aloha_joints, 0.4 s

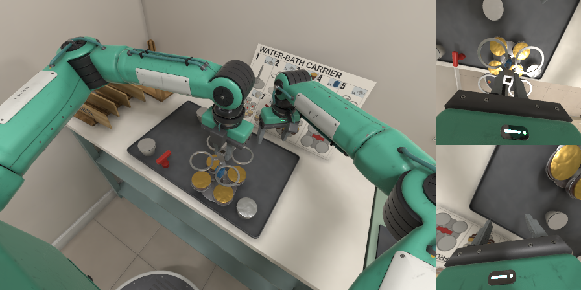R joints 103 13 -110 67 -71 79 7, 713 -56 114, 0 0 -100, -68 73 0, 76. L joints 96 22 -82 104 98 -98 -97, 516 21 190, 0 0 -100, 1 -100 0, 22. Torso joints 621. Base. Camera 216 -126 628, 55 30 -77, 54 -84 6
[1.680, 0.384, -1.438, 1.813, 1.712, -1.715, -1.687, 0.20, 1.804, 0.225, -1.928, 1.163, -1.244, 1.387, 0.116, 0.69, 0.621, 0.000, 0.000, 0.000]

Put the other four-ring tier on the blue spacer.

[1.685, 0.386, -1.446, 1.813, 1.715, -1.706, -1.690, 0.12, 1.807, 0.226, -1.926, 1.165, -1.244, 1.389, 0.117, 0.69, 0.619, 0.000, 0.000, 0.000]
